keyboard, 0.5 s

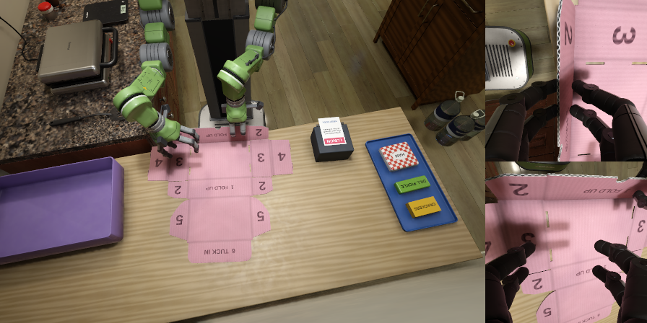R -233 791 438, 32 95 -1, 95 -32 3, 73, tips 18 -45 147, 18 43 147, -18 43 147, -18 -59 147. L -53 842 535, 0 99 -10, 3 -10 -99, 11, tips 18 14 146, 18 -13 147, -18 -15 146, -18 13 147. Base. Camera 897, -4 90 43, 100 4 0

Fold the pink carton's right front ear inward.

R> a6 r3 w111 k5 l3 x6 thumb 0 1 0 ring 0 12 0 L> x11 thumb 0 -6 0 index 0 2 -1 middle 0 6 0 ring 0 -7 0
